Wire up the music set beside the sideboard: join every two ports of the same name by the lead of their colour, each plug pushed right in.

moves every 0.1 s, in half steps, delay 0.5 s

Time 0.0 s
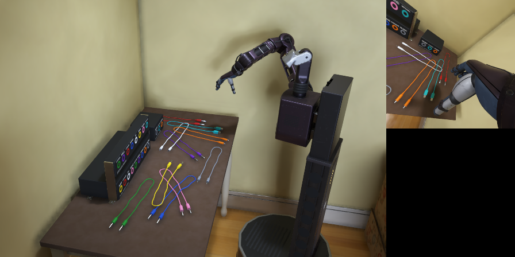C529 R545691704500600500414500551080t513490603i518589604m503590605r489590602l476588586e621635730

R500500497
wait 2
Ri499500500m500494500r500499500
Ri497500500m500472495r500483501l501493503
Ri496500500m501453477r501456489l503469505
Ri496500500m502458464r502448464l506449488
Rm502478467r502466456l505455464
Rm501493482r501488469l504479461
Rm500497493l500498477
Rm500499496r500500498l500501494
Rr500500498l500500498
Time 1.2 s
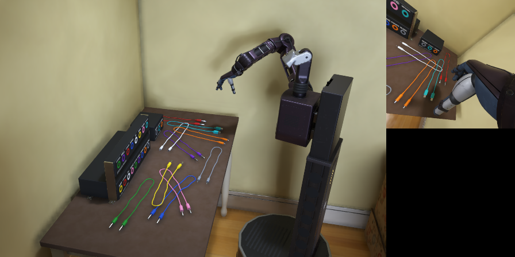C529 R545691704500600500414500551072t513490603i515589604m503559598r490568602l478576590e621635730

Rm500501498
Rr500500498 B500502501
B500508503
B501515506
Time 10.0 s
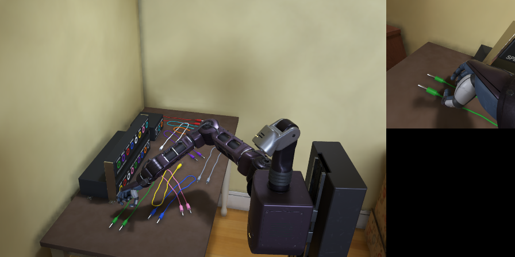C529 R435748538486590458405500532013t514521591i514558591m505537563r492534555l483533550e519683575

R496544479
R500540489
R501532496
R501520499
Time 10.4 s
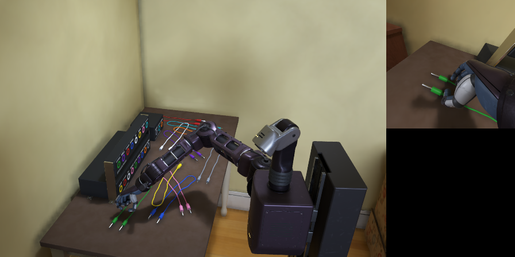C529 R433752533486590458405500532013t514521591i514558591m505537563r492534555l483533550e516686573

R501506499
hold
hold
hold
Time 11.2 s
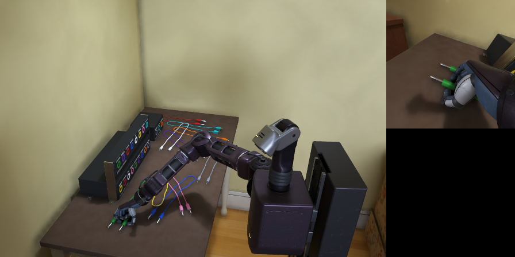C529 R432764529486590458405500532013t514521590i514558591m505537563r492534555l483533550e512694570

R500498497500502500500
Ri500495500
Rt500502500i500497500
Rt500499499i500498499m500500499
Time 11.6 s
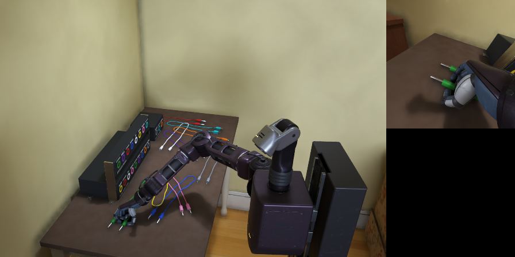C529 R432764529486590458405500532013t514521590i514558591m505537563r492534555l483533550e512694570

Rt500503498i501494497m500500497r500500498l500500498
Rt501507496i502491495
Rt501508496m500500497r500500497l501500498
Rt502510496i502491496m500500497l501500498
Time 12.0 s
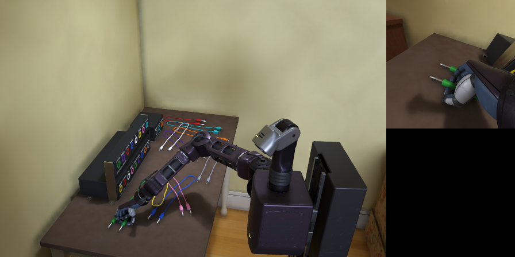C529 R432764529486590458405500533005t514525591i515550592m505537563r492534555l483533550e512694570

R501496499r500500498
R501480499t501509497m500500497r500500498l500500498
R501464499i499490495r500500498l500500498
R501456499
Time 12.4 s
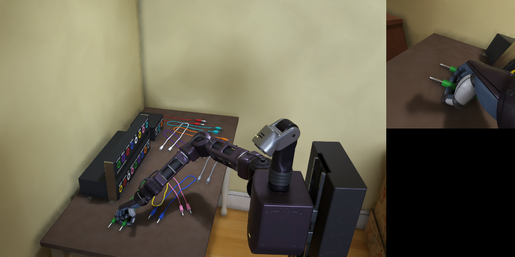C529 R432764529486590458405500532004t514526590i516547591m505537560r492534554l482533549e512694570

R501460499t502509496m500500498r500500498l500500498
R501474499
R501488499
R501496499t503510495i499491494m500501498r500501499l500501499
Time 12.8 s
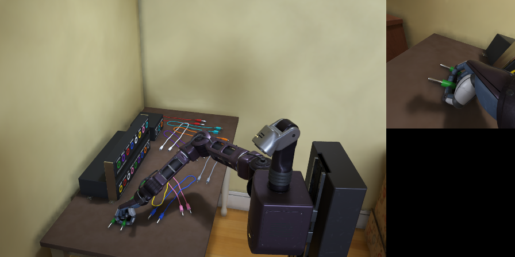C529 R432763529486590458405500533003t514526590i519547591m505537557r492533551l483533547e512693570

hold
hold
hold
Rr500501499l500501499
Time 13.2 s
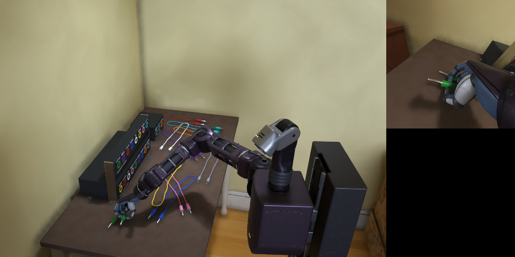C529 R432756529486590458405500533003t514526590i518547592m505537554r492533549l482533544e513689572

hold
hold
hold
Rr499501499
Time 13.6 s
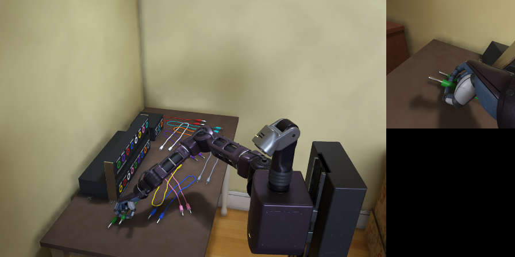C529 R432755529486590458405500532003t515526590i517547592m505538553r492534548l482534543e514689572

hold
hold
R501476499t502511495i501489494
R507456501501504501500t502513494i501488492
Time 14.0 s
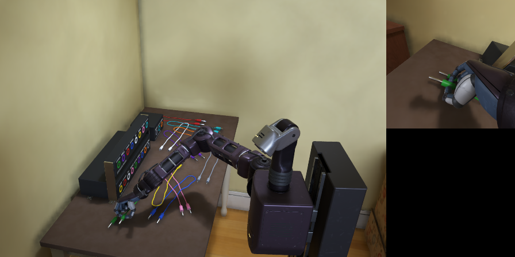C529 R432755529486590458405500532003t515526590i517547592m505538553r492535547l482535543e514689572

R530450521501514501500
R556462543501526501500e561488539
R573480560500536500500e575496544
R576490563499538501500
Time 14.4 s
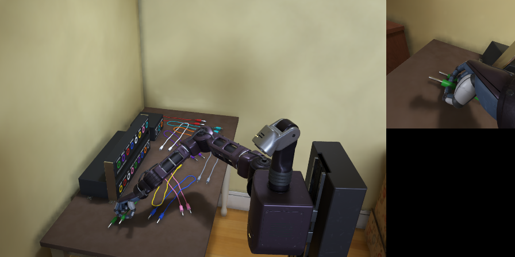C529 R432755529486590458405500532003t515526590i517547592m505538553r491536547l482535542e514689572

R575498564500540500500
R569500567500540500500
R562500568499540499500
R555500570499540499500
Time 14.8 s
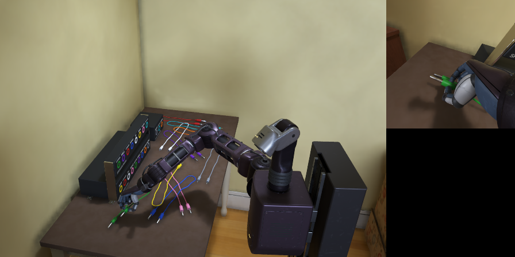C529 R437748533482590460409499541003t516526590i516547591m505538553r491536547l482535542e520686576

R546500570500538500500
R539500574500538500500
R529500575500540500500
R519500576501540499500
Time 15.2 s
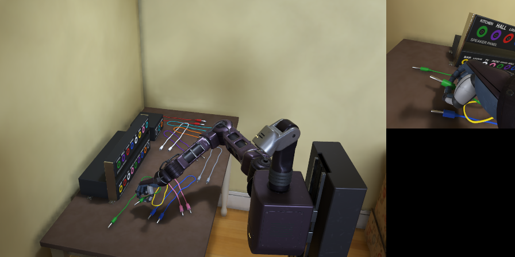C529 R451746546471590466423499563003t516526590i516547591m505538553r491536547l482535542e535688583

R508500579501540499500
R500500582500540500500
R492500583501540501500
R490502583501540501500
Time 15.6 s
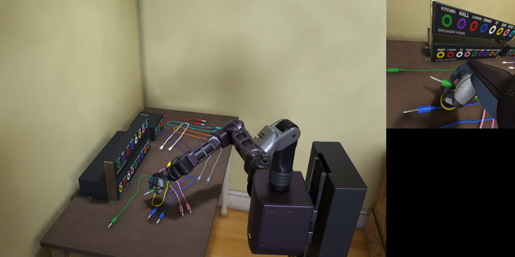C529 R460747561463589474442500581003t516526590i516547591m505538553r491536547l482535542e546689586

R490504583500540500500e475496497
R490504583500540500500e472492497
R490504583501540501500
R490508583501540501500
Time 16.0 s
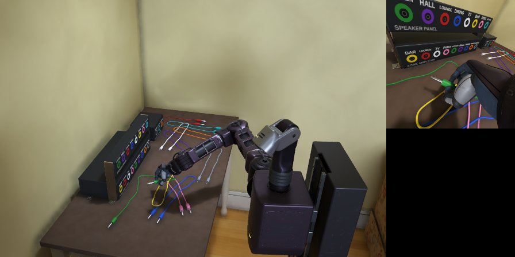C529 R463747577458589485466500594003t516526590i516547591m505538553r491536547l482535542e549689587

R484514581501538499500
R473518572501532499500
R457522554501522501500
R449524534501512501500
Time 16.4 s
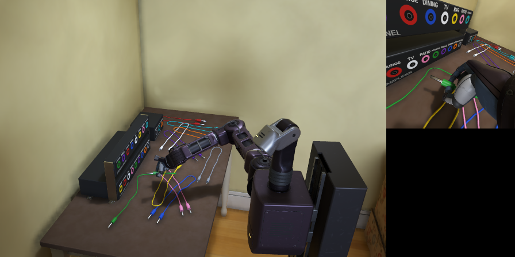C529 R461748594455589496492500600003t516526590i516547591m505538553r491536547l482535542e545688586

R449524517
R458518508
R475510503
hold
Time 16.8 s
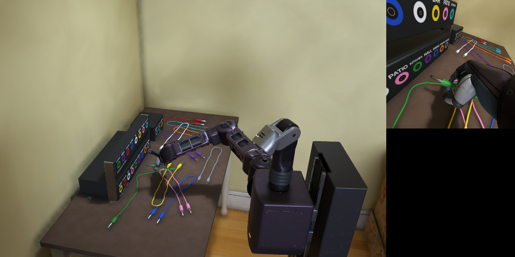C529 R457750610456589508517500599003t516526590i516547591m505538553r491536547l482535542e537689584

hold
R501498499
hold
hold
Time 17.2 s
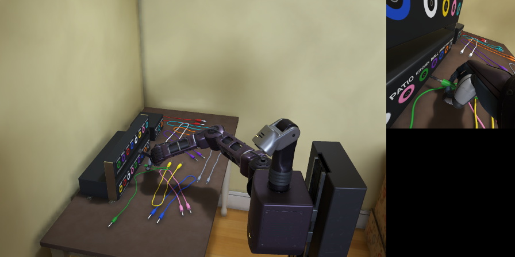C529 R448755616456589510522500597003t516526590i516547591m505538553r491536547l482535542e525692579

hold
hold
hold
hold
